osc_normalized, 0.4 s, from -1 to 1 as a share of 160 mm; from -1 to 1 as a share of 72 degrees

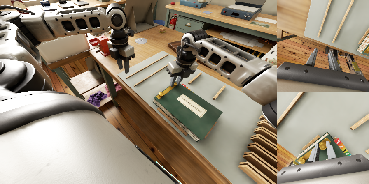R 481 112 69, 0 0 -100, 78 -63 0, 23. L 360 341 122, 0 0 -100, -7 -100 0, 35. Base. Head 38 52. Camera 99 46 432, 49 38 -79, 62 -79 0

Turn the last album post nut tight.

[0.001, 0.000, -0.002, 0.008, 0.003, -0.625, 0.64, 0.000, 0.000, 0.000, 0.000, 0.000, 0.000, 0.36, 0.000, 0.000, 0.000, 0.000, 0.000]
